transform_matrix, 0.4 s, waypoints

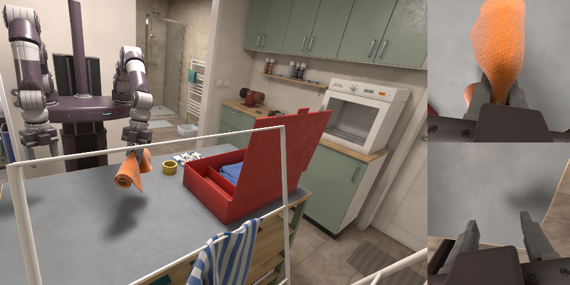R 424 -215 1014, 0 0 -100, 34 -94 0, 60. L 613 46 1050, 17 -20 -96, -70 -71 3, 24. Base. Camera 1333 -204 1462, -70 61 -38, 61 78 13
right matrix: 0.941 0.340 0.004 0.424 0.340 -0.941 0.005 -0.215 0.006 -0.003 -1.000 1.014; gripper: 0.060
left matrix: 0.695 -0.699 0.167 0.613 -0.670 -0.714 -0.202 0.046 0.261 0.029 -0.965 1.050; gripper: 0.024
base: 0.000 0.000 0.000

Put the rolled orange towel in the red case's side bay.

left matrix: 0.851 -0.487 0.197 0.624 -0.454 -0.871 -0.188 0.050 0.263 0.070 -0.962 1.062; gripper: 0.022
